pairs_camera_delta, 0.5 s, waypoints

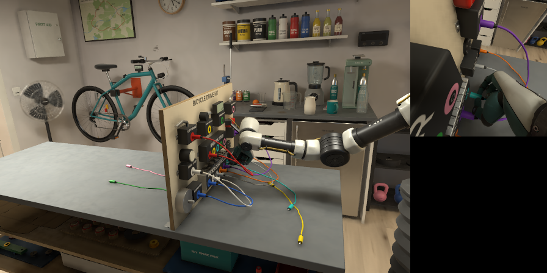R 121 129 1275, -47 85 25, 50 2 87, 1, tips 17 35 106, 19 56 108, 7 45 62, -10 43 55, -22 42 51. Base. Camera 560, -5 -96 -29

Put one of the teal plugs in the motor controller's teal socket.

position x=-13 y=-4 z=+3 rotation rx=+0.0 ry=-0.1 rz=+0.1 grip=-1 thumb thumb_x=+4 thumb_y=+23 thumb_z=-14 index index_x=+5 index_y=-21 index_z=-16 middle middle_x=+0 middle_y=-1 middle_z=+1 ring ring_x=+0 ring_y=-1 ring_z=+1 little little_x=+0 little_y=+0 little_z=+1 | base forward=+0 left=+0 turn_left=+0.0
